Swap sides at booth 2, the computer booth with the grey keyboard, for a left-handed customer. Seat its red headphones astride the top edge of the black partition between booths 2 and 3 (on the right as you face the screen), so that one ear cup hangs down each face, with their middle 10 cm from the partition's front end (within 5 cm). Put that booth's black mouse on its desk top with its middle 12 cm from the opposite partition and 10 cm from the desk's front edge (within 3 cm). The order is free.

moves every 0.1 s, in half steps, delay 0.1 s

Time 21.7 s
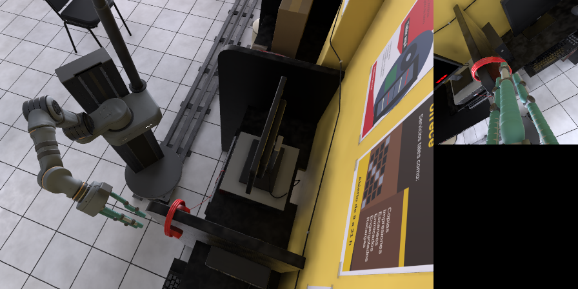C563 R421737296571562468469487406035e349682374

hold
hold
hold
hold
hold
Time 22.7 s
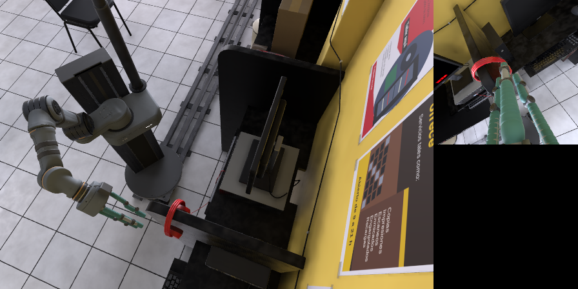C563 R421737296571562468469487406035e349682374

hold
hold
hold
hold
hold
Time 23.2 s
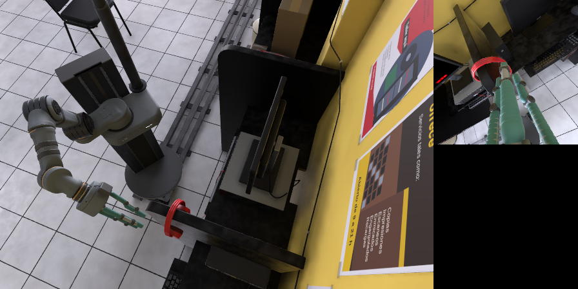C563 R421737296571562468469487406035e349682374

hold
hold
hold
hold
hold
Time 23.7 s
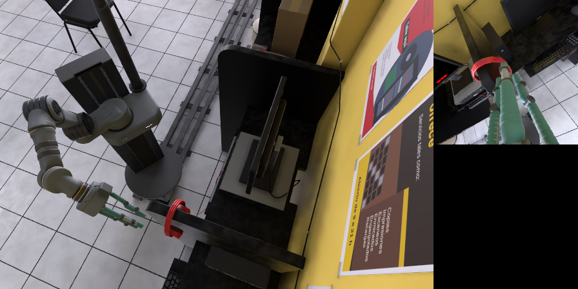C563 R421737296571562468469487406035e349682374

hold
hold
hold
hold
hold
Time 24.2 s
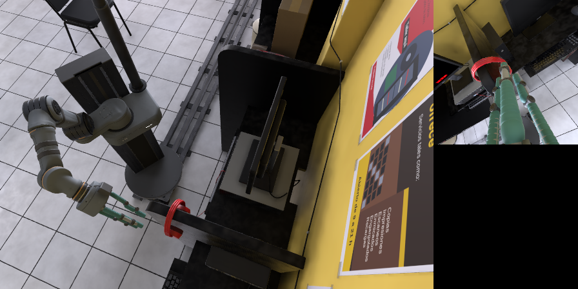C563 R421737296571562468469487406035e349682374

hold
hold
hold
hold
hold
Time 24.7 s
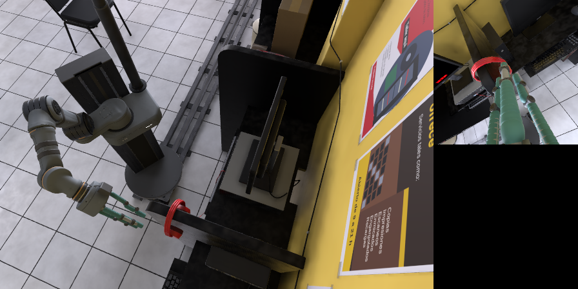C563 R421737296571562468469487406035e349682374

hold
hold
hold
hold
hold
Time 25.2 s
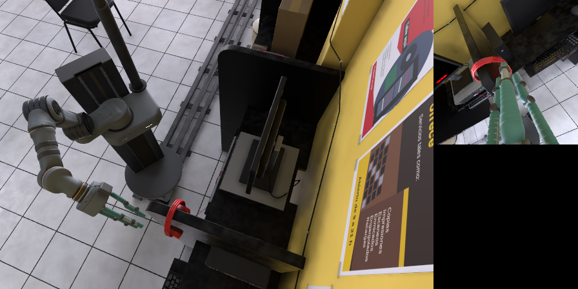C563 R421737296571562468469487406035e349682374

hold
hold
hold
hold
hold
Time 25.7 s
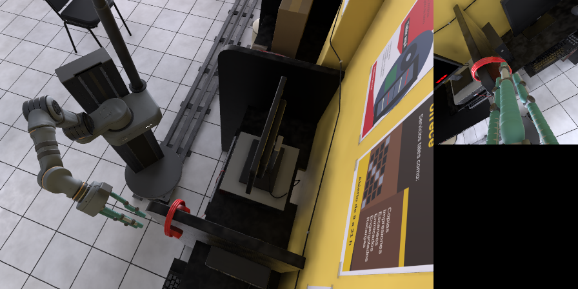C563 R421737296571562468469487406035e349682374

hold
hold
hold
hold
hold
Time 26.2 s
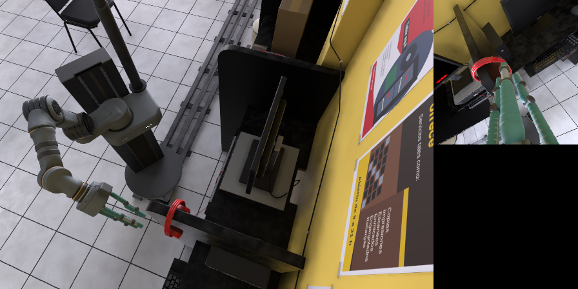C563 R421737296571562468469487406035e349682374

hold
hold
hold
hold
hold
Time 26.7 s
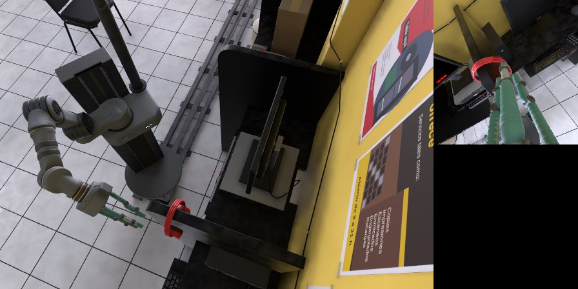C563 R421737296571562468469487406035e349682374

hold
hold
hold
hold
R504492518504498502540
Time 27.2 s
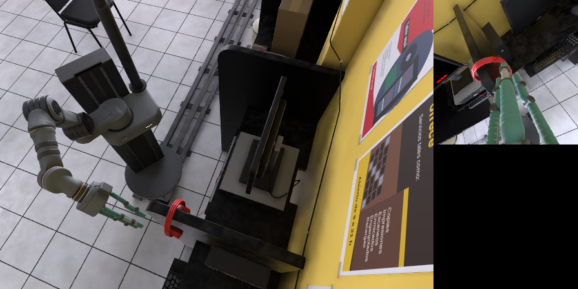C563 R421737296571562468469487406035e349682374

R510482541510494503540
R517470567515490505540
R520462582519488506540
R526458594521488506540
R532458597525488506534
